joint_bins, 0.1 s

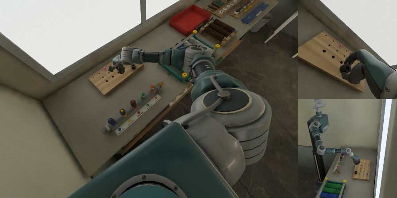R joints 49 42 -71 84 36 -46 42, 620 -164 113, 2 -1 -100, 98 18 2, 25, tips 15 26 124, 24 66 125, 6 66 125, -10 40 59, -21 40 53. Torso joints 905. Base. Head -34 66. Camera 104 -38 753, 33 -23 -91, -57 -82 0

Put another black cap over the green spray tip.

127 139 128 144 134 129 121 27 128 128 128 128 128 128 128 128 128 128 128 128 128 128 128 128 128 128 128 128 128
